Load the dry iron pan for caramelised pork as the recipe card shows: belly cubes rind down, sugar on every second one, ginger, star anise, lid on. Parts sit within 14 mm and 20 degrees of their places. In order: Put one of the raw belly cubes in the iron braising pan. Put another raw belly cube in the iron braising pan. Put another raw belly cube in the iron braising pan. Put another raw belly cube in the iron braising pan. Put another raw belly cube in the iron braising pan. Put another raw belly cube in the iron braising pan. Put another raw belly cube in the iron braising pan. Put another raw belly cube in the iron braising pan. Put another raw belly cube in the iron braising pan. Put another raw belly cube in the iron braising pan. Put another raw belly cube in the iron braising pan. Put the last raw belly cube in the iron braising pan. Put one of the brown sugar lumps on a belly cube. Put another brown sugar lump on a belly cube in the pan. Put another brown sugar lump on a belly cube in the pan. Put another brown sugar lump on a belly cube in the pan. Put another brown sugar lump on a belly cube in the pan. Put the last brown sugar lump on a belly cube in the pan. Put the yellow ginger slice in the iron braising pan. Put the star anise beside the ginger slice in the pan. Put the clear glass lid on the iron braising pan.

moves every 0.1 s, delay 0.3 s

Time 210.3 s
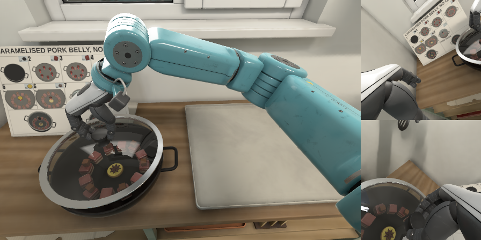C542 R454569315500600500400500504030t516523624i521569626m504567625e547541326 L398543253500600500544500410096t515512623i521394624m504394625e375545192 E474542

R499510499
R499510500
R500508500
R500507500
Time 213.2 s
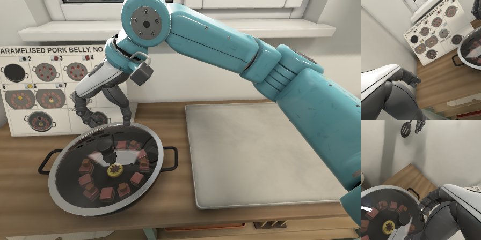C542 R464559317499600501400499498062t515508625i521586626m504585625e553538327 L398543253500600500544500410096t515512623i521394624m504394625e375545192 E474542

R528495506500495499500
R518497504500496499500
R508498502
R502499501
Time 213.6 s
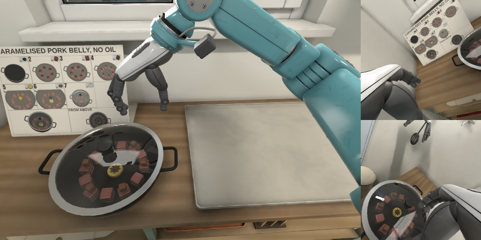C542 R482553322499600500401499488069t515504625i521589626m504589625e569538326 L398544253500600500544500410096t515512623i521394624m504394625e375546191 E474542

hold
R500500500
hold
hold
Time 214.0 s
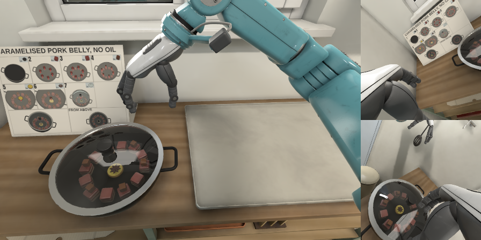C542 R486553322500600500401500485069t515504625i521589626m504589625e572538326 L398544253500600500544500410096t515512623i521394624m504394625e375546192 E474542

hold
hold
hold
hold
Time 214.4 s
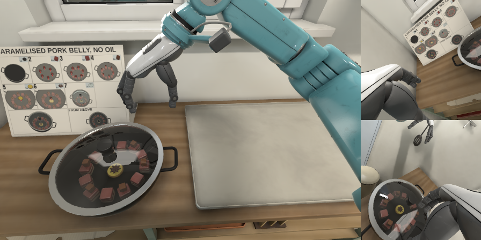C542 R486553322500600500401500485069t515504625i521589626m504589625e572538326 L398544253500600500544500410096t515512623i521394624m504394625e375546192 E474542

hold
hold
hold
hold
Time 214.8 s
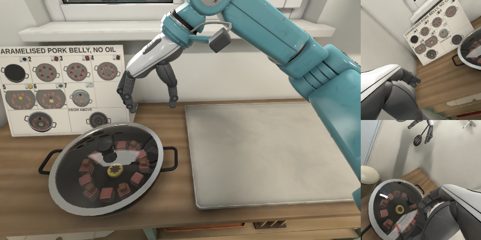C542 R486553322500600500401500485069t515504625i521589626m504589625e572538326 L398544253500600500544500410096t515512623i521394624m504394625e375546192 E474542

done
